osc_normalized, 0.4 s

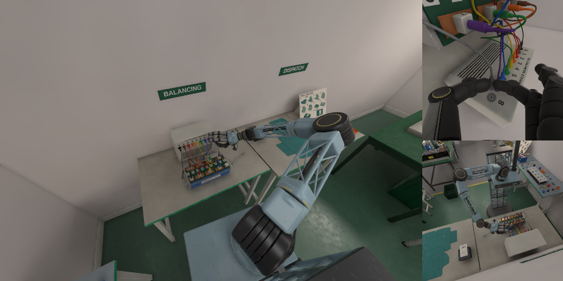R 716 -110 171, 35 82 -45, 0 48 88, 4, tips 0 -17 158, 30 92 177, 0 11 161, -30 92 177. Camera 17 176 955, 67 -23 -71, -33 -94 0

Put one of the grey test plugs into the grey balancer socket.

[0.141, 0.003, 0.004, 0.006, 0.015, 0.059, 1.00, 0.000, 0.000, 0.000, 0.000, 0.006, -0.002, 0.000, 0.000, 0.000, 0.000, 0.007, -0.002]
